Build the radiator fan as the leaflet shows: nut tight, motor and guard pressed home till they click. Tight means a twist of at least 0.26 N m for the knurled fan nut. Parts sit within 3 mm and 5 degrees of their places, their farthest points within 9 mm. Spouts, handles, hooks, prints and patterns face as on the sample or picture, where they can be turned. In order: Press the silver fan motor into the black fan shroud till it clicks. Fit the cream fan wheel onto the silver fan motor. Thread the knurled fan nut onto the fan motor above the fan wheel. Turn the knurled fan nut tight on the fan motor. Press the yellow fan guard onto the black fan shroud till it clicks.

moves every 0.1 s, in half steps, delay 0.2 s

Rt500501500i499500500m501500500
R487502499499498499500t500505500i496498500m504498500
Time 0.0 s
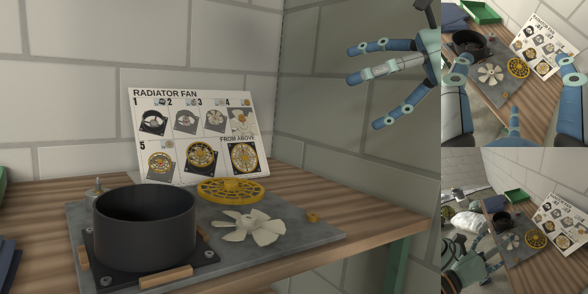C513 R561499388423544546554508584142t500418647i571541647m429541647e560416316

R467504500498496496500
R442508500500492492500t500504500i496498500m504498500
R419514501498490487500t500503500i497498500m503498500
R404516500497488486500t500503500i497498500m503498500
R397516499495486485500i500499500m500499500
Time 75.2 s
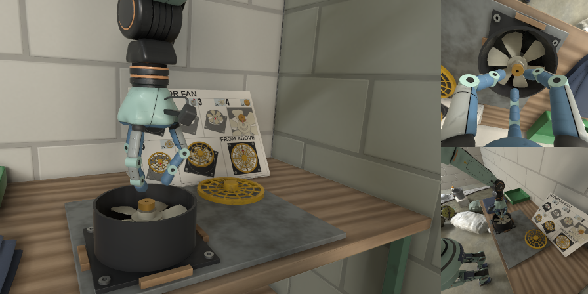C513 R473536377499600501405499470039t500472646i524514646m476514647e520423323

R545462586499500499500
R548486592
R549504593
R549516593
R549526593
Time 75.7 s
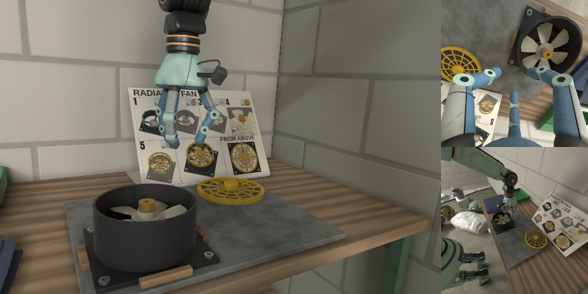C513 R485527399500600500405500470051t500466646i529516646m471517647e523427331

R548532592
R546540588
R546544585
R545550584500500500500
R542554581
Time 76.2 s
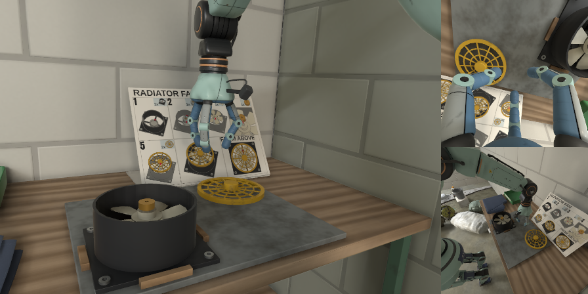C513 R499536423500600500405500470051t500466646i529516646m471517647e524440348

R540558577
R537560568
R528556554
R520548538
R512536522
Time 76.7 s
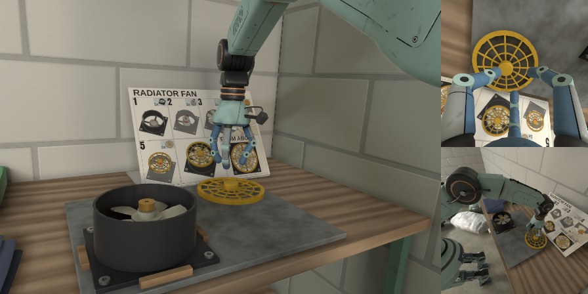C513 R509551442500600499405499470051t500466646i529516646m471517647e527460364

R506524511
R502512504
hold
R499500499
hold
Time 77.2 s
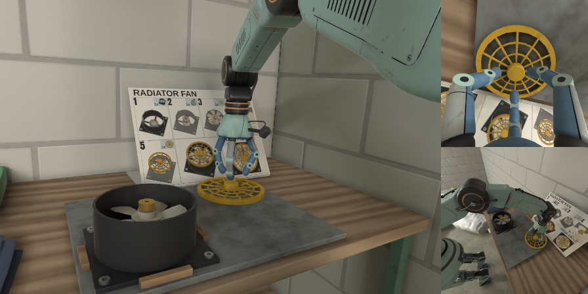C513 R511557446500600500405500469051t500466646i529516646m471517647e528465366

hold
R496516499t500501500i499499500m502499500
R494532497t500503500i496498499m505497499
R496534496503500500500t500513496i483491494m517490493
R499524499t500504500i495497499m506497499
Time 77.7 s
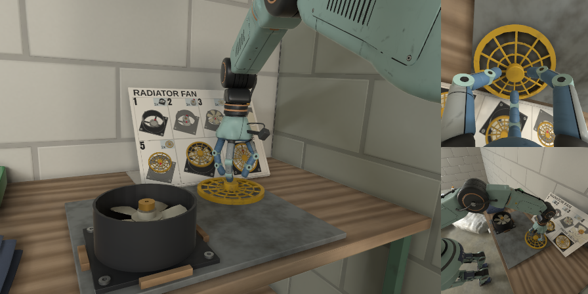C513 R510560445500600500405500470049t500467646i528516646m472516646e527466367

R500512500t500513496i484491494m516491493
R500506500t500495503i508505504m491505504
Rt500500501i500500502m499500502
Rt500501500i499500501m501500501
Rt500504498i494497498m506497498
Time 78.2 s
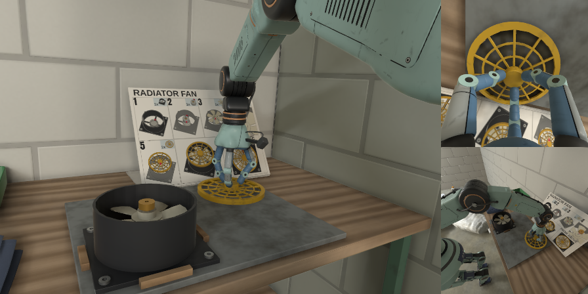C513 R510563445500600501405500470036t500472646i522513645m478512645e527467367

Rt500506499i493496498m507496498
Rt500506498i493496497m508495497
Rt500507498i492495497m509495497
Rt500507497i491494496m510494496
R500496500t500508497i490494495
R499480499t500509497i489493495m511493495
R496458493500498500500t500510496i488493494m512492494
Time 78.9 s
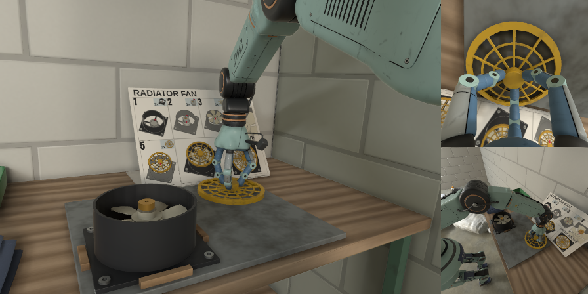C513 R510563445500600501405500470032t500474645i520511645m480511645e527467367

R487436476500496500500t500511496i487493494m513492494
R478422457500494500500t500512496i486492493m514491493
R467424439500494500500i485491492m515491492
R461434425499494499500t500513495i484491492m516490492
R455446416497494500500t500514495i483490492m517489491
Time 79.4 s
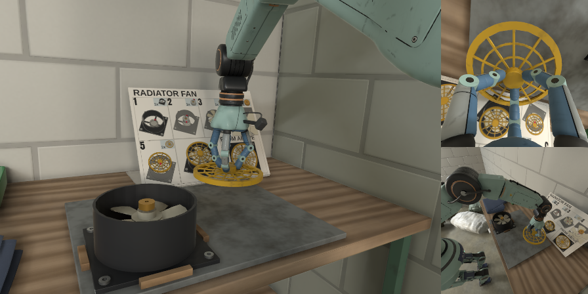C513 R505547437500600502406500466031t500474646i520511645m481511645e526452358

R452456414497492500500t500515494i482490491m518489490
R451464409497492500500t500516493i481489490m519488489
R449472405500494500500
R449478402500494500500t500517493i480488489m521487488
R449484405497494500500t500518492i479487488m522486487
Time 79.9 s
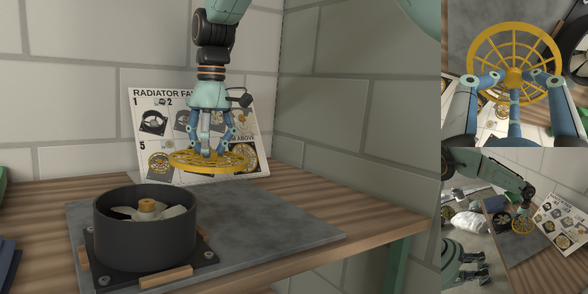C513 R492536413500600502408500460031t500474646i520511645m481511645e523434341

R449490405497494500500t500519491i478487487m522486486
R449496405499492499500t500520491i477487486m523485486
R449502405500492500500i476486486m524485485
R453510409499494501500t500521490i475485485m525484484
R460518423497496500500t500522490i474485484m526484483
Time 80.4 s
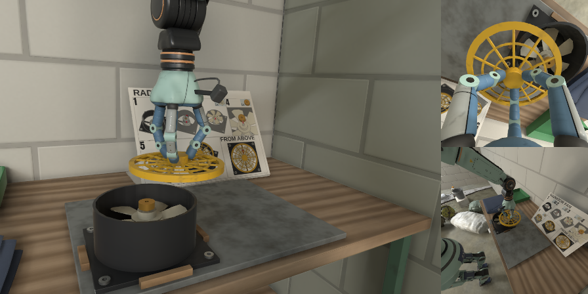C513 R478534387500600502411501454030t500474646i519511645m481511645e520425327

R469522443497496500500t500523489i474485483m526483482
R481524465t500524488i473484482m527483481
R492522482499498501500i472483481m528482480
R497514492t500525487i471483480m529482479
R499504499
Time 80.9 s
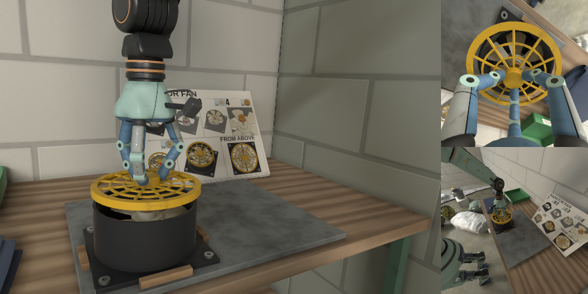C513 R471540373500600501413500452030t500475645i519511645m481511645e518424323

Rt500526486i470482478m530481477
Rt500527486i469481478m531480477
Ri468481477m532480476
R500502500501502499500t500528485i468481476m532480475
R500504500504502498500
R500508500
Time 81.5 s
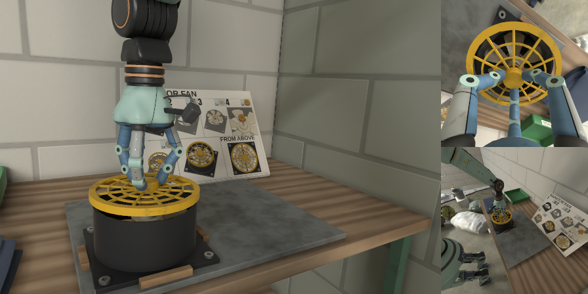C513 R471540373500600501412500452030t500475645i519511645m481511645e517424323

R501510499
R501510499
R500510500
R500510500
R500510500
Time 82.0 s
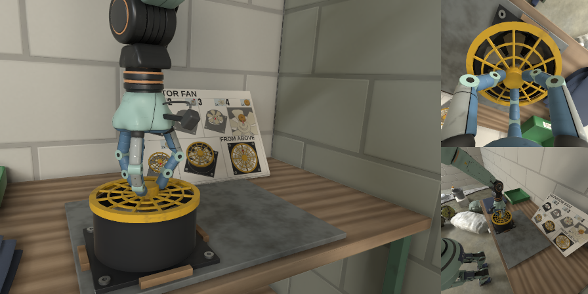C513 R471543373500600502412501452030t500475645i519511645m481511645e517425324

R500510500
R500510500
R500512500
R500516500
R500520500
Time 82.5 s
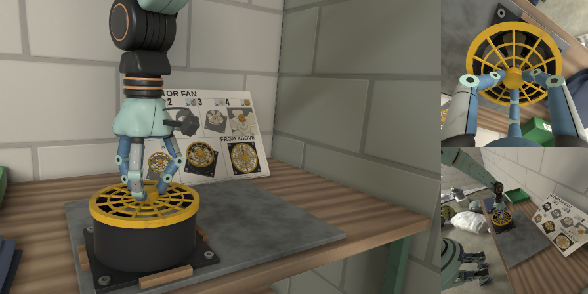C513 R471545373500600502412501452030t500475645i519511644m481511645e516426325

R500522500
R500526500m533481476
R500530500
R500530500
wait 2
R500518500t500515494i482489491m518489491
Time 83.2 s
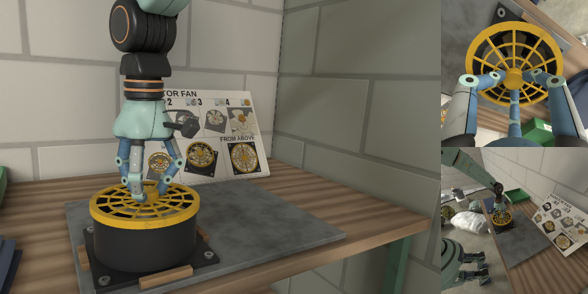C513 R471545373500600503412501452030t500475644i519511644m482511644e515426325

R500506500t500501500i499500500m501500500
R499502501t500498500i501501500m499501500
R500500500t500497500i502501500m498501500
R500500500
hold
hold
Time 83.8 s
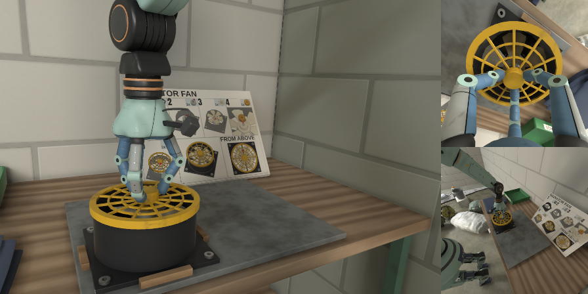C513 R471545373500600502412501452036t500472645i522513644m479513645e516426325

R500484500t500495501i506503501m493504501
R501466499t500488501i513507501m486508501
R504458496507500507500t500488502i514508502m486508502
R507456493516500512500t500491501m490506501
R510456490522500518500m495503501
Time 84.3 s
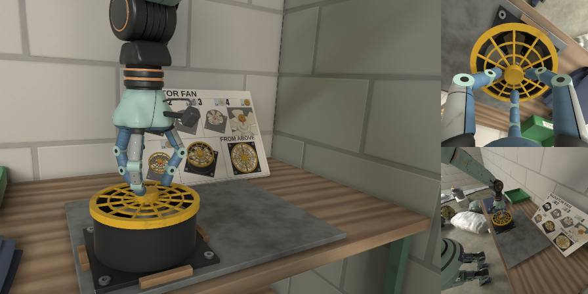C513 R471539373498600504412500452058t500462646i531518646m468519646e519423321

R508458488523500522500t500498500i503501500m497501500
R508460488525500523500
R510464490525500520500t500499500
R508466491523500519500
R507466493522500521500
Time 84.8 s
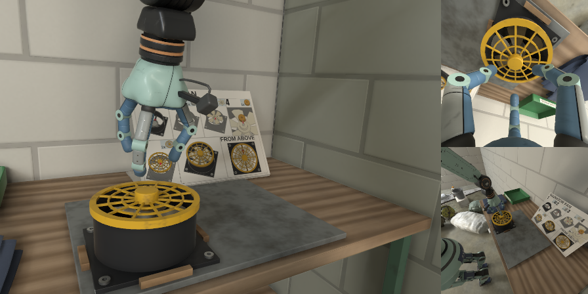C513 R473528370480594526413495452069t500458647i537521646m463521647e532414307

R507472493519500518500
R505478494516500512500
R501484496510500510500
R499490499506500505500
R500496500503500503500
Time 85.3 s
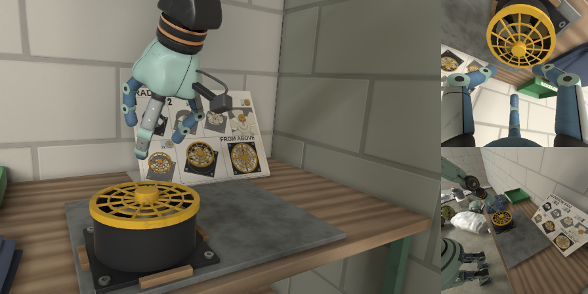C513 R474520369467585541414490450070t500457647i537521646m463521647e541411297

hold
hold
hold
hold
hold
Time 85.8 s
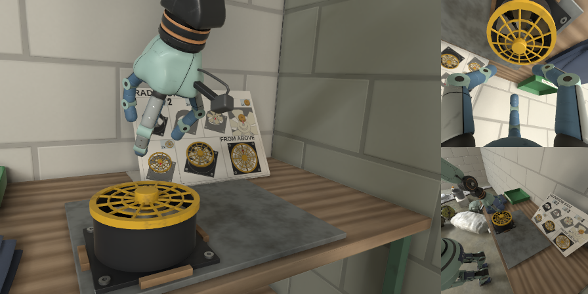C513 R474520369466584542414490450070t500457647i537521646m463521647e542411297

hold
hold
hold
hold
hold
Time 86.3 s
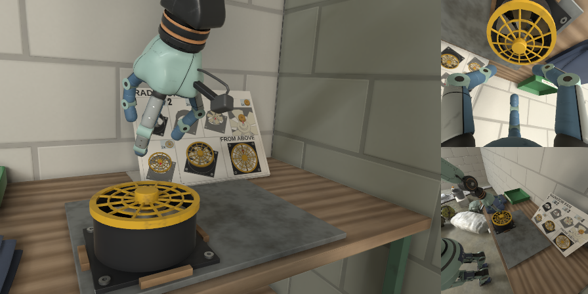C513 R474520369466584542414490450070t500457647i537521646m463521647e542411297

done
